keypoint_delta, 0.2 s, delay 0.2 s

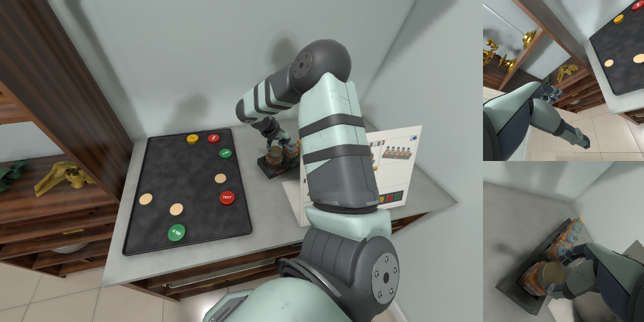R 138 513 523, 1 100 -1, 89 0 45, 48, tips 13 9 104, 20 68 105, 5 69 105, -8 35 49. L -382 318 33, 0 100 0, 62 0 -78, 81, tips 13 10 103, 18 -89 104, 3 -89 105, -11 -90 102. Base. Head -39 49. Camera 639, 0 75 66, 100 0 0

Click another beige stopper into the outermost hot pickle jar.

R499493498497500498505500502t500498500i500502500m500501500r500499506 L500500500 B500500500 E500500
